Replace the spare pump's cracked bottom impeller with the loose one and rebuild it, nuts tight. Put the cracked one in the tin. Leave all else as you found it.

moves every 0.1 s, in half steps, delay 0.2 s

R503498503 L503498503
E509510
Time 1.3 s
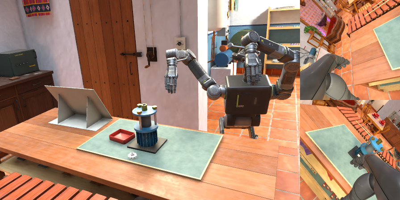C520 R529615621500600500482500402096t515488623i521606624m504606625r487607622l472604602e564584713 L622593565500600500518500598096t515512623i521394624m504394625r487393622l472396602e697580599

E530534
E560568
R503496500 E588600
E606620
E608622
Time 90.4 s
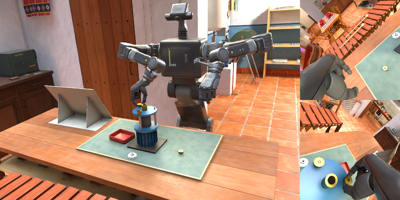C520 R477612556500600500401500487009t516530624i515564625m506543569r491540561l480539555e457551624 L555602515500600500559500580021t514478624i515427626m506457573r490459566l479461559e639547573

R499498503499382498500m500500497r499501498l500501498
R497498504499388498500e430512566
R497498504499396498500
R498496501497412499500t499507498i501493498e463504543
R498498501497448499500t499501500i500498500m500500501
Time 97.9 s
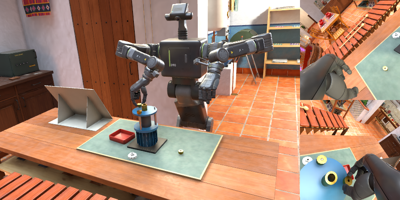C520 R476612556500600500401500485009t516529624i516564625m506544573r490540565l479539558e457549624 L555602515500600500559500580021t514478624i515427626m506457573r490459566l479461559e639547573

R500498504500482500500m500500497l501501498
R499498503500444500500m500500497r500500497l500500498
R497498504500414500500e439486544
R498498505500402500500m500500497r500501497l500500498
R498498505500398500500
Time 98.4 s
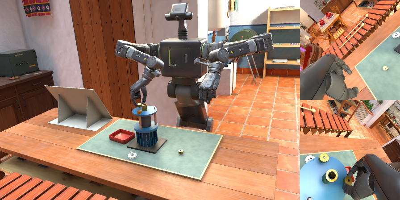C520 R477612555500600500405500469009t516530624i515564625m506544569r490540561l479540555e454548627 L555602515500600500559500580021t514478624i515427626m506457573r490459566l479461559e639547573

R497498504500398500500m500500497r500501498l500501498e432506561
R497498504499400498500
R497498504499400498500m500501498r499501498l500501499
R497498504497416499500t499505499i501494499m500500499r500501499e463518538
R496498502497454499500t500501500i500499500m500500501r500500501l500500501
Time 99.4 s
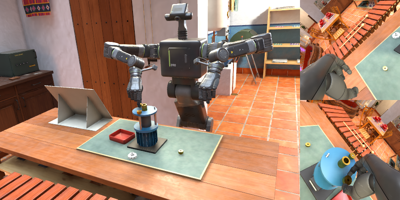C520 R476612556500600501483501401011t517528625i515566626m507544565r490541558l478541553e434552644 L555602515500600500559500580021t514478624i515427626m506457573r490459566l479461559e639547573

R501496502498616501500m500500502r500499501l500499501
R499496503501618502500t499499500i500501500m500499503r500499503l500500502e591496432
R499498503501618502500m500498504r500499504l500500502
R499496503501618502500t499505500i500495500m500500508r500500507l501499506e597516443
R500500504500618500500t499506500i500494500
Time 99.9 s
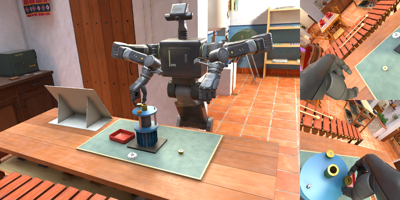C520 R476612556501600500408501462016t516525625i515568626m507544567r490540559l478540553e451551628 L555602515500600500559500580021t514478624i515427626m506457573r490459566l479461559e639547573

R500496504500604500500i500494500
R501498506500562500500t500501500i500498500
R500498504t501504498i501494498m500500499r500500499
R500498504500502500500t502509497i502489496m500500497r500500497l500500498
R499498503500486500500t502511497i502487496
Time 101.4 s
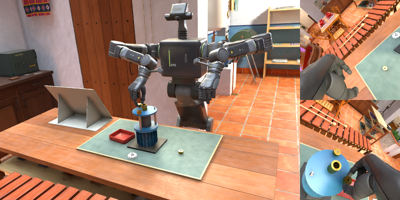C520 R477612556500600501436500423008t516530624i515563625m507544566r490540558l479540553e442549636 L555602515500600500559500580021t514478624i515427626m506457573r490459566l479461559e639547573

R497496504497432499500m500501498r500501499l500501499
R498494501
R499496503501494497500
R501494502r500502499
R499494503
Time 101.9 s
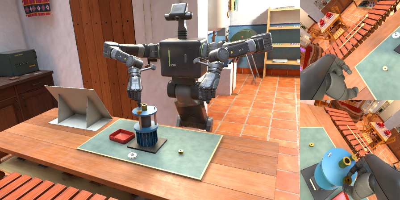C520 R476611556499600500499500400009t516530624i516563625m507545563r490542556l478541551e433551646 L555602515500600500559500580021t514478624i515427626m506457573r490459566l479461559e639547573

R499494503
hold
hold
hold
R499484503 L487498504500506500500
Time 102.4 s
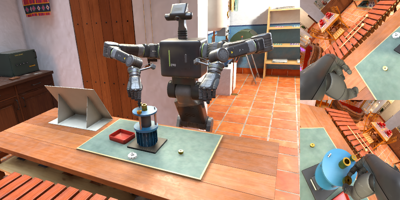C520 R477611556500600500500500400009t516530624i516563625m507545563r490543555l478542551e433551646 L555602515500600500559500580021t514478624i515427626m506457573r490459566l479461559e639547573

R496468502 L470498508500512500500
R484456499498502501500e501478506 L449498514500522500500
R468460494500504500500e501480506 L433498518498528501500
R441484485500506500500e496496506 L425500519500532500500
R420510477500508500500 L420500519500534500500
R407534475500510500500 L418500518500536500500
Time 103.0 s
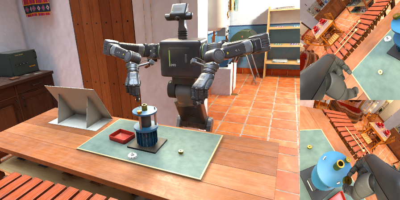C520 R474604555500600500499500400009t516530624i516563625m507545563r490543555l478542551e433547647 L546602517500600500570500572021t514478624i515427626m506457573r490459566l479461559e633547570

R409548474500510500500 L419502520498536501500e442498477
R421562476500510500500 L422500518498534501500e440502478
R430572481498508501500 L423498520500534500500e436508478
R440582483498506501500 L423500520500534500500e434516479
R443588484498506501500 L420500519500534500500e429518482
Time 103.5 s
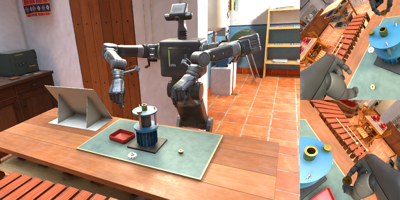C520 R452613549500600501491501400009t516530624i516563625m507545563r490543555l478542551e431554648 L526603522500600500588500547021t514478624i515427626m506457573r490459566l479461559e619547564

R448592485500506500500 L420500519500534500500e426518485
R448590485498506501500 L422500518499534503500e427524487
R451588486498506501500 L422500518499534503500e419526489
R455586486498506501500 L422500518500534500500e413524496
R469580491 L421500521500534500500e407522501
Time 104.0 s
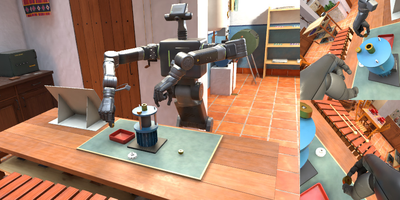C520 R439634545501600501486501401009t516530624i516563625m507545563r490543555l478542551e433568644 L508603526501600500598499521021t514478624i515427626m506457573r490459566l479461559e601551560

R483574497 L422500518498534501500e403522508
R494562501 L426500517498534501500e397526513
R501550502 L430500517500532500500e396520525
R503534501 L445500516500526500500
R504526503 L464502513500518500500
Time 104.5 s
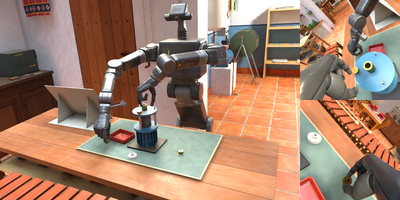C520 R430657542500600500483500401009t516530624i516563625m507545563r490543555l478542551e438581640 L485604531500600500599500487021t514478624i515427626m506457573r490459566l479461559e578557562

L484496508
L497498504
hold
hold
hold
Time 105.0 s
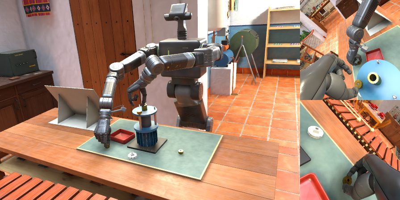C520 R430662542500600500483500401009t516530624i516563625m507545563r490543555l478542551e440585639 L476604534500600500596500474021t514478624i515427626m506457573r490459566l479461559e564559566

hold
hold
R504498503 L505496502
hold
hold
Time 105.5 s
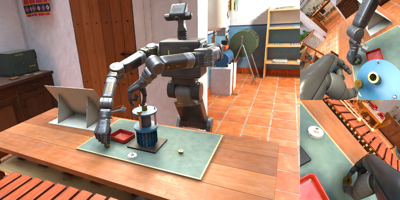C520 R430662542500600500483500401009t516530624i516563625m507545563r490543555l478542551e440585639 L476604534500600500597500474021t514478624i515427626m506457573r490459566l479461559e564559566

hold
Rt499508498i501492498 L504508503
Rt500503499i501497499 L505518502
Rt500499500i500501500 L505530502
Rt500499500i500501500 L504532503
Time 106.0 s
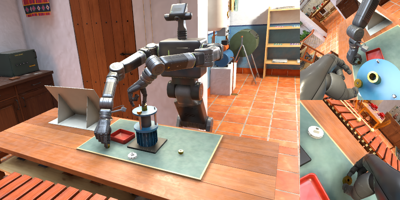C520 R430662542500600500483500401009t516530624i515563625m507545563r490543555l478542551e440585639 L477605534500600500597500474021t514478624i515427626m506457573r490459566l479461559e564559566

Rt500498500i500502500 L504530503
R504494503t500498500i500502500 L504520503t501497500i500504500
R504482503t500494500i500506500m500499502r500499501l500499501 Lt500491500i500510500
R504466503i500506500m500499506r500499502 Lt500497499i500504499
R500444504m500498507r500498506l501498505 Lt501493499i501508498m500500499r500500499l500500499
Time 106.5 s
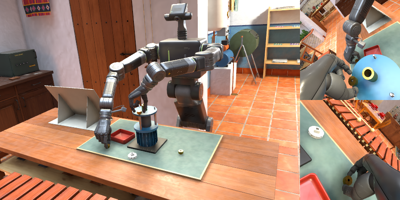C520 R430662542500600500483500401014t515527624i516566625m507545563r490543555l478542551e440585639 L477613534500600500597500474019t515477624i515429626m506457573r490459566l479461559e565563565

R499426512t500504500i500496500m499500509r500498510l501498508 Lt500501500i500505500m500500501r499500500l500500501
R494414528500504500500t500506500i500492500e462440528 Lt500497500i500504500l500500501
R488412548500506500500t500507500i500495500 Lt501493498i501507498m500500499r500500498l500500499
R485416565502508499500i500496499m500500501r499500500 Lt501488497i501510496m500500497r500500497l501500497
R483420573502508499500t499500500i500498500m500500501r499500500 Li501509497
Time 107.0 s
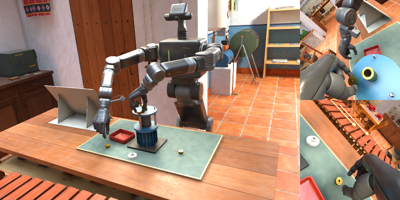C520 R429646546500600500481500402013t515527624i516566626m506544573r490540566l479539559e434575644 L477613534500600500597500474011t515473624i515437626m506457574r490459566l479461560e565563565

R482420576502508499500t500503500i500496500 L504498503i501510497m500500497r500500497l501499497
R482420576500506500500 Lm500500497r500500497
R482420576500506500500t500502500i500499500e470456575 Lm500500497l500500498
R482422576502508499500t500503499i500495499m500500499l500500499 Lm500500497r500500497l500500498
R480420577502508499500t500501500i500499500m500499500l501500500
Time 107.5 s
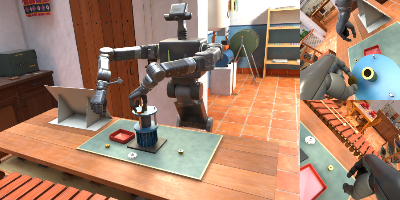C520 R424626564500600499475499403006t515531624i516561625m506544574r490540566l479539560e422562663 L477613534500600500597500474009t515471624i515438625m506457569r490460561l479460555e565563565

R482420576502508499500t500502499i500497499m500500499 Lm500500497r500499497l500499498
R484426571502506499500t500505499i501495498m500500498r500500498l500500499
R487436560502506499500t500499500i500501500m500501500r501500500l500501500 Lm500500497r500499498l500499498
R489452546t500502500i500498500m500499500r500500499l500500499
R495464529t500505499i500495499m500500498r500500497l500501498
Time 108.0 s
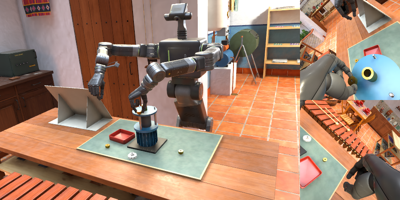C520 R420608581500600499469499405001t516534623i516557624m506544573r490540566l479539559e418554683 L477613534500600500597500474009t515471624i515437625m506457566r490459558l478460553e565563565

R499482516t500508498i501491497m500500497r500500497l501500497 Lm500499499r500499499l500499499
Rt499497501i499505501m500500501r500500502l500500501
Rm500500502r500500502
R503498501500502500500r500500502l500500502
Rm500500501r500500501l500500501
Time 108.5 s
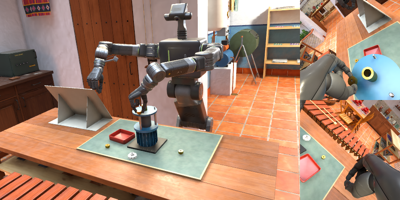C520 R418601588500600500468500405000t515537623i516555624m506543572r490540564l479539558e417553690 L477613534500600500597500474010t515471624i515438625m506456563r490458556l478458551e565563565

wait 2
Rt500499501i500503501m500500501
R503496501t500489502i500510502m499498509
Rt500477503i501527503m498510532
Rt501464500i503534501m498539547
Rt501469498i507531497m500561539
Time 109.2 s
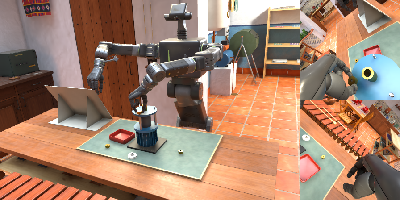C520 R418601588500600500467500406007t514530625i516563626m506543577r490540566l478539559e417553690 L477613534500600500597500474010t515471624i515438625m506456563r490458556l478458551e565563565

Rt501477496i506519496m502552519
Rt500488497i505512497m502529503
Rm501510499
hold
Rt500507501i501494501m500494500 L503498501498482501500t500484495i502515495m500499500r499499500
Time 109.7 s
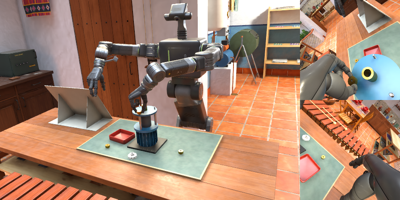C520 R418601588500600500467500406096t515490624i522601626m506603626r490540566l478539559e417553690 L477613534500600500597500474010t515471624i515438625m506456563r490458556l478458551e565563565

Rt500511501i500488501m500488500e500500496 L503498501498452501500t501483495i503516495e543468488
Rt500512501i500488501m500488500 L504496503500428500500t501482495i503516495
Rt500512500i500490500m500488500 L503498501501420502500
Rt500512500i500490500m500488500 L503498501501420502500t504483495e509426509
Rt500513500i500490500m500488500 L504498503500422500500
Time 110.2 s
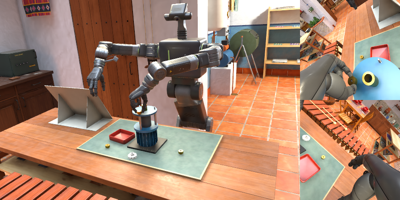C520 R418601588500600500467500406085t515497624i524596626m506597625r490540566l478539559e417553690 L477613534501600500600499495009t513471624i516438625m506455563r490457556l478458551e572557563

Rt500513500i500490500m500488500 L504498503500422500500t505483495
Rt500510500i500490500m500490500 L504498503500420500500e459448529
Rt500503500i500496500m500495500 L504498503500418500500e458478523
Rt500502500i500495500m500497500 L504498503500408500500e452512515
Rm500498500 L502498504500394500500e437542513
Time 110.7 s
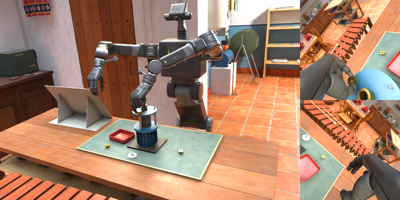C520 R418601588500600500467500406046t515517624i524579626m506578625r490540566l478539559e417553690 L477613534500600500576500565009t512470624i516438625m506455563r489457556l478458551e569540568

Rt500499500i500498500m500499500 L501498502500384500500t506484495i502517494
Rt500501500 L502498504500382500500t505485496i501515495e401568535
L503498505500412500500t502493498i500507498
L503500505502458499500t499500500i500499500e463542516
L503500505504522498500t499501500i501499500e522528480
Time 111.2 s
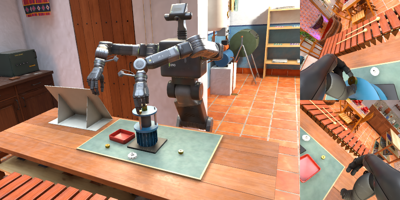C520 R419601588500600500467500406042t515517624i524574626m506574625r490540566l478539559e417553690 L477612533499600499495501600009t513470624i516438625m506455563r489457556l478458551e553547574

L504498504502576499500t500502500i501499500e578524450
L507496501500608500500t500503500i501500500
L505494502500616500500t500504500i500499500
L504494503500610500500i500498500e581512469
L502496504501600502500t501502500m500501504r500501502l500501501
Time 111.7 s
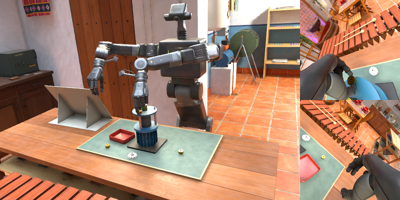C520 R418601588500600500467500406041t515519624i524575626m506574625r490540566l478539559e417553690 L477613534500600500521500598013t513472624i516434626m506455563r489457556l478458551e562554568

L501498502501592502500t502501500m500501505r500500503
L504500498503588501500i499499500m500502507r500501504l501502505
L504500498503586501500m500500506r501503505l501501503
L504500500501584502500t501496501i499505500m500500506r500502507l501502507
L503500501501584502500
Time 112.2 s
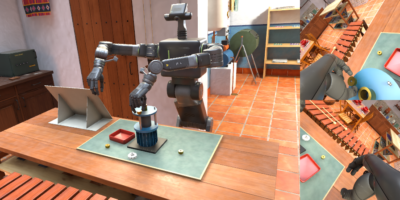C520 R418601588500600500467500406041t515519624i524575626m506574625r490540566l478539559e417553690 L477612534501600500589499546016t514475624i516432626m506456568r490458559l478459553e576560562

L503500501500586500500i500506500
L502500504500568500500t500495500i500504500r500500501
L502500504498534501500t500494498i501507498
Lt501486496i502512496m500500497r500500497l501499498
Lt501479493i503517493
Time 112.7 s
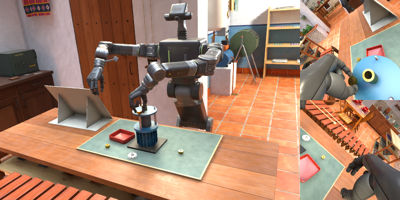C520 R418601588500600500467500406041t515519624i524575626m506574625r490540566l478539559e417553690 L477612534501600500598500482012t515473625i515436626m506456574r490460566l478461559e566569565

L504498498500478500500t500482494i502514495m500500497l501499497e521490492
L504498498500444500500t499488497i501508497m500500497r500500497l501500497
L504496500500422500500i501508498m500500497
L504496500499416503500t500487497i501510497m500500497r500500497l500500498
L503498501499416503500t502485496i502513496m500500497r500499497l500500498
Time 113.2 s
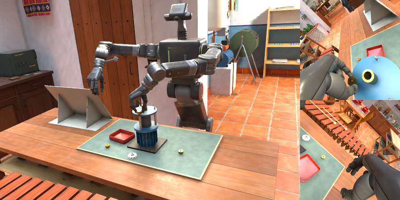C520 R418601588500600500467500406041t515519624i524575626m506574625r490540566l478539559e417553690 L477613534501600500599499490010t515472624i516438625m507456571r490460563l479460556e569567564

L503498501500416500500t502484496i502516495m500500497l500500498
Re500498500 L503498501500412500500t502483495i503517494m500500497r500499497l500499498e482492504
L503498501500406500500t502485496i502516495m500500497l500499498
L504498500500396500500t502487496i502514495m500500497r500499498
L504498500500390500500t502485496i502516495m500499498l500499499
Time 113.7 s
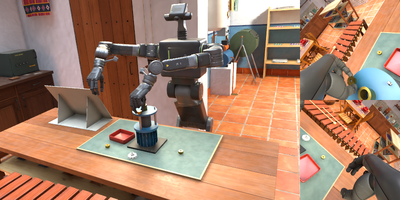C520 R418601588500600500467500406041t515519624i524575626m506574625r490540566l478539559e417553690 L477613534501600500580499560009t514470624i515437625m507456566r490459558l479460553e575560562

L505498502500384500500t501487496i502514495r500499499
L504496503500382500500t501486496i502515495
L504498504499410498500t501493498i501507498e406520549
Re501496497 L504498504499454498500t501500500i500500501m500501500l500501500
L506498504500516500500t500502500i500499500
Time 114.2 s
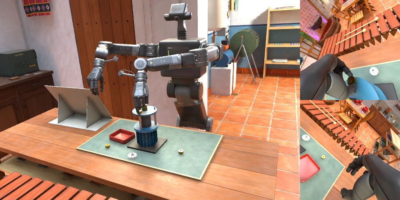C520 R418601588500600500467500406041t515519624i524575626m506574625r490540566l478539559e417553690 L477613533499600500496500600009t515470624i515437625m507455563r490458556l478459551e556560570

L506496504502572499500t500502500i500499499
L505498502502608499500t499503500i500499499
L504494503503618501500t500503500i500498500
L502494504501614502500t500503500i500498500
Re500500500 L499496503501606502500e564510480
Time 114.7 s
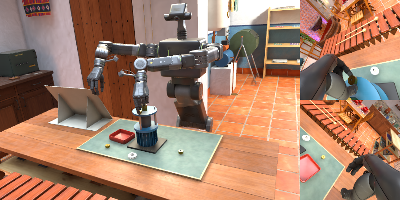C520 R419601588500600500467500406041t515519624i524575626m506574625r490540566l478539559e418552690 L477612534501600500518500598012t515472624i515434625m507456563r490458556l478460551e561561567

L499498503501602502500r500501500
L500496500502596504500i500499500m500500504r500502502l501500502
L503498501502590504500m500501506r500501504l501501505
L504498498500588504500t500496500i500504500m499500511r500501509l501501508
L503498501501588502500
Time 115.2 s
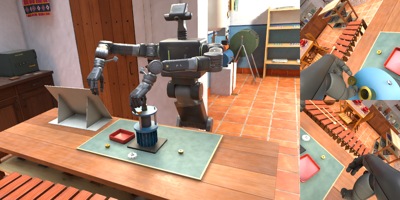C520 R418601588500600500467500406041t515519624i524575626m506574625r490540566l478539559e418552690 L477612534502600500589499545016t515475624i515432625m507456564r490459557l478460552e575566562

L503500501501586502500t500496500i500505500
L502500504501562502500t500496500i500505500
Lt500498499i500502499
L503498501498506501500t500491497i501508497m500500498r500500498l500500498
Lt501483495i502514495m500500497r500500497
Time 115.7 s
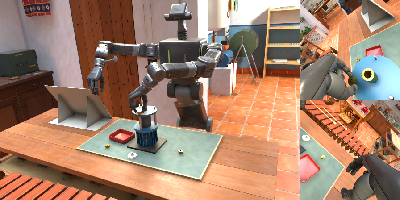C520 R418601588500600500467500406041t515519624i524575626m506574625r490540566l478539559e418552690 L477613534500600501597500476011t515472624i515436626m506456574r490460566l479461559e565571566

Lt501482495i502516495l501500497
Lm500500497r500500497
Lt501483495i503515495m500500497r500500497l501499497
Lm500500497
R502498499 Lm500500497r500500497l500500498
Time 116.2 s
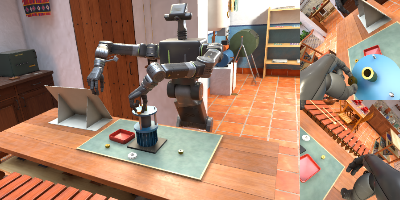C520 R418601588500600500467500406041t515519624i524575626m506574625r490540566l478539559e418552690 L477613534500600500596500474009t516471624i515438625m506456571r490460562l479461557e564571566

Lm500500497l500500498
R503498501 Lm500500497r500499497l500500498
hold
Lm500500497l500499498
L503496501500486500500t501484496i501513496r499499499e513492494
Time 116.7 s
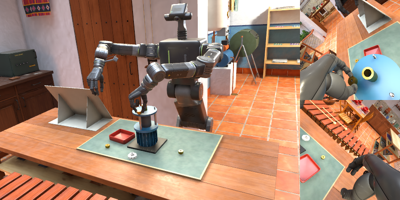C520 R418601588500600500467500406041t515519624i524575626m506574625r490540566l478539559e418552690 L477613534500600500596500474009t516471624i517438625m506456567r490460559l479460553e564571566

L503496501500456500500t501486496i501512496m500499497
L504496503500428500500t501487497i501510497r499499499l500499499
L504498503498416501500r500499499
L504498503501414502500t502488497i501509497r500498499
L504498503501416502500e507482496
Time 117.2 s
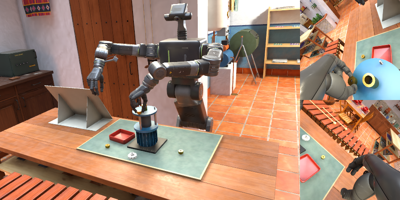C520 R418601588500600500467500406041t515519624i524575626m506574625r490540566l478539559e418552690 L477613534501600500600499508010t514471624i516438625m506455563r490458556l478459551e572569563

L503498501500410500500t503490497e488498504
L501498502500402500500
L501498502500394500500
L504498503500388500500
L504498503500384500500e401486538
